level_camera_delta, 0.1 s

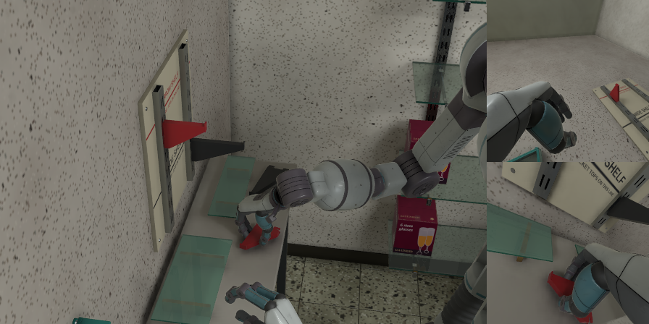R 25 1225 1429, 0 100 6, -77 -3 63, 37, tips 21 27 153, 30 82 154, 6 88 154. L -9 954 902, -75 24 61, 18 97 -16, 31, tips 22 -32 153, 30 -83 155, 6 -84 154. Base. Camera 1256, 0 56 83, 100 0 0

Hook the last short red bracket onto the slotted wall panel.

R505478498500499503486t503528493i500483495m501491498 L500500500500500500501t500500500i500500500m500500500 B500500500
